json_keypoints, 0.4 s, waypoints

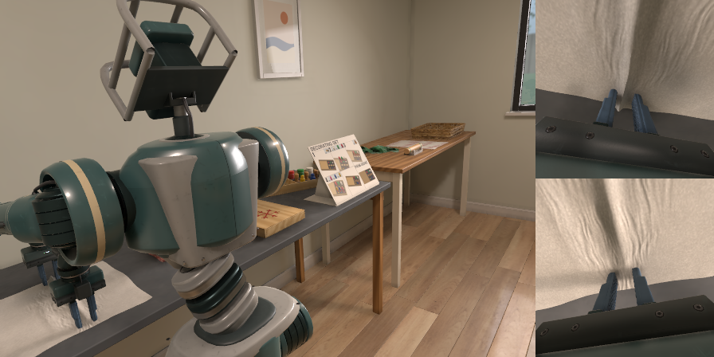R 302 181 813, 0 0 -100, -1 -100 0, 25. L 614 176 814, 14 0 -99, 2 100 0, 25. Base. Camera -582 388 1336, 68 -69 -25, -72 -69 -8
{"right": {"points": [302.1, 180.7, 933.3, 302.5, 203.5, 813.3, 301.9, 158.3, 813.2]}, "left": {"points": [597.9, 176.5, 933.2, 614.9, 198.6, 814.4, 613.9, 153.5, 814.4]}, "base": [0.0, 0.0, 0.000]}

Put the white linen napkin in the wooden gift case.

{"right": {"points": [302.1, 180.6, 932.3, 302.4, 199.2, 812.4, 301.9, 162.8, 812.2]}, "left": {"points": [596.9, 176.2, 931.2, 613.7, 195.5, 812.5, 613.1, 158.4, 812.2]}, "base": [0.0, -0.1, 0.000]}
